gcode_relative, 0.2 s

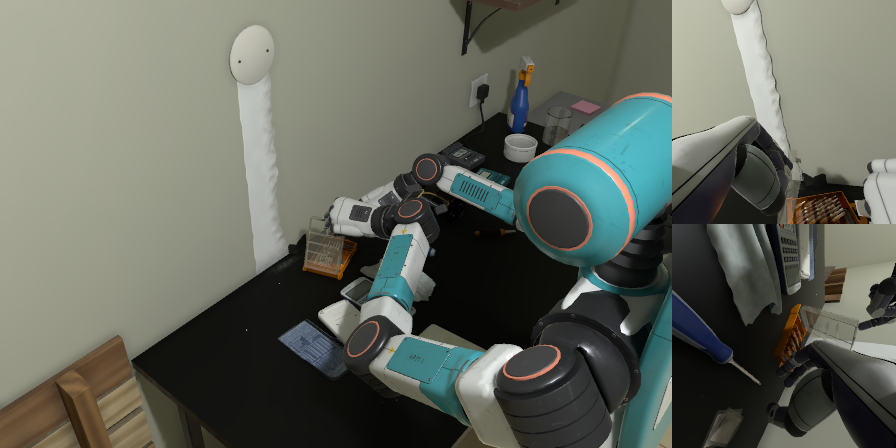R 704 -301 41, 67 -16 -73, 8 99 -15, 34, tips 15 25 122, 25 77 123, 6 70 123, -9 31 78, -18 32 70. L 670 -162 137, 61 -22 -76, -73 -52 -45, 0, tips 22 -45 80, 18 -49 119, 6 -36 87, -9 -31 78, -20 -32 71. Camera -84 690 959, 54 -60 -59, -75 -66 -1

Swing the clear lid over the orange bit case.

T1 G91 G1 X2.3 Y-5.7 Z20.5 A0.0 B0.0 C0.0 S30.7
T1 M100 (index) -0.5 -4.4 0.0
T2 G91 G1 X8.7 Y-24.9 Z-11.5
